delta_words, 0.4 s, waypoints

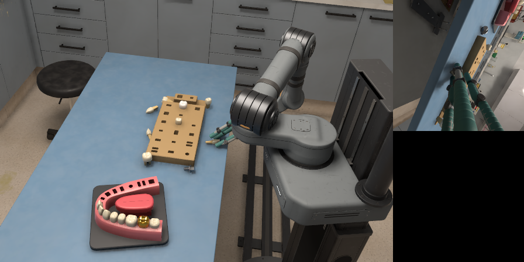R 124 995 1149, -81 58 -11, -17 -41 -90, 30. Base. Camera 1869, 3 64 77, 100 -5 0

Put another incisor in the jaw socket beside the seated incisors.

R left 2 down 1 tipaway 0 close 11 B500500500
